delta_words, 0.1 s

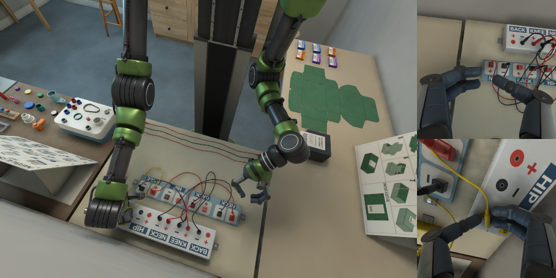R -258 767 154, -2 100 -5, 25 -4 -97, 15, tips 0 -16 129, 12 16 130, -12 16 130. L 172 658 168, -17 82 -55, -96 -1 29, 18, tips 0 18 130, 12 -17 131, -12 -17 131. Base. Camera 810, 5 85 52, 100 -6 0

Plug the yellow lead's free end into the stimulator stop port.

R left 2 down 1 away 9 cw 1 close 10t500507496i500495497m500495497 L right 0 close 1t500500500i500500500m500500500 B500500500
